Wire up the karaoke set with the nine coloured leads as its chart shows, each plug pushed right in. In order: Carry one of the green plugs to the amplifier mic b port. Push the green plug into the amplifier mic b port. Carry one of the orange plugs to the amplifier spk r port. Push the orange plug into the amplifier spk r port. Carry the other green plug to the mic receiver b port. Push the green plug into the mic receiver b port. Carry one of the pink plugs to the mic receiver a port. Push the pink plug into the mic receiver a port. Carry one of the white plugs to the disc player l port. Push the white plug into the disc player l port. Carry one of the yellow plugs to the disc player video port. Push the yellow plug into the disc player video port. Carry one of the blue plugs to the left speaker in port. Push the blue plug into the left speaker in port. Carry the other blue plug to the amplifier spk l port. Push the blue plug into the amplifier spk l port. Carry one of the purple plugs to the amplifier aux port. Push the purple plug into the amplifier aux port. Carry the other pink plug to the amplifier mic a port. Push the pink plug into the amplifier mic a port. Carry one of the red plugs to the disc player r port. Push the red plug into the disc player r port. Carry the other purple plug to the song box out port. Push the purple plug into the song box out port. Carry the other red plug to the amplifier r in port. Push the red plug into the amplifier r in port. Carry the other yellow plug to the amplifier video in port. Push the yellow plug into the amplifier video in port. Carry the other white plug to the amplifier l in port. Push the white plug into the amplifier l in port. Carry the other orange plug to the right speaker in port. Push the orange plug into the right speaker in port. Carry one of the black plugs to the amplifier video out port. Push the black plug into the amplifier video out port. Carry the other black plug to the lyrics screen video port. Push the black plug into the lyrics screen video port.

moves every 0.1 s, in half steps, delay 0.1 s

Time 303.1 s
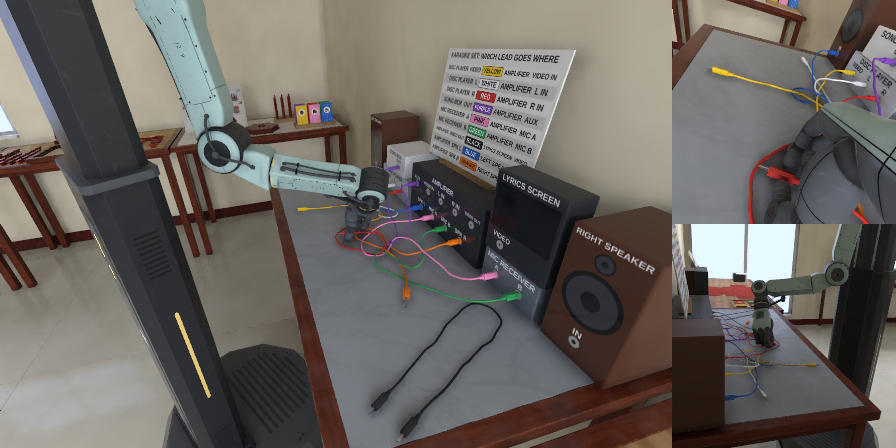C529 R501629462471596505520501598009t523536628i523576631m508552589r486549580e435550435

Ri501495500
Ri500495500
Ri500495500
Rt500498500i500499500
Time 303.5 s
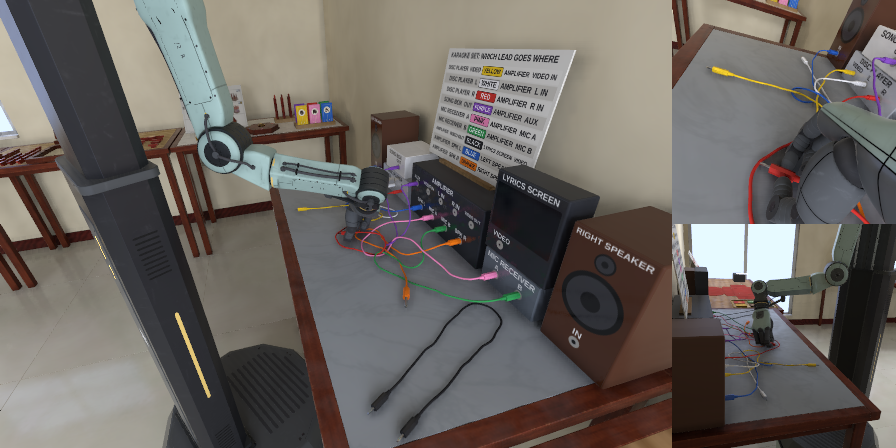C529 R501629461471596505520501598001t523541628i524570631m508552589r486549580e435550435

Rt500505497i501494496m500500499r500500498
Rt501513493i502487492m500500496r500500496
Rt502520490i504481489
Rt502515494i503486493m500500496r500500496
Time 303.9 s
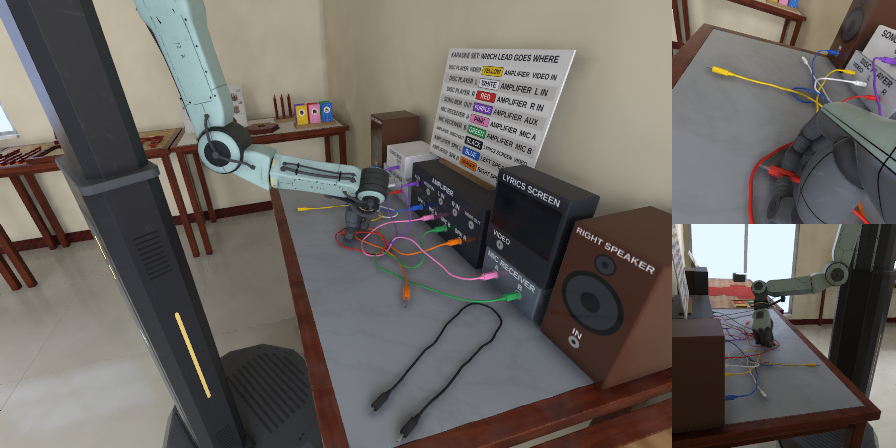C529 R501629461471596505520501598000t522542627i525568629m508552587r487549578e435550435

Rt502510496i502490495m500500496r500500497
Rt501508498i501492497r500500497
R500496500m500500496r500501497
R502476499500504500500m500500496r500501497
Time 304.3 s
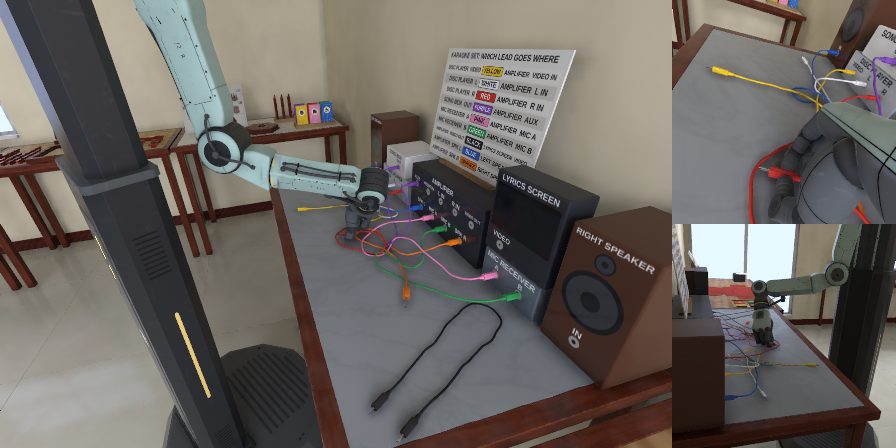C529 R501629461471596505520501598000t522542627i525567630m508552582r487549574e435550435

R505454496500510500500
R515440488500526500500t502508496m500500497r500501497
R522440484500540500500t502510495i502490494m500501497r500501497
R527452480502550499500t503512494i503488493
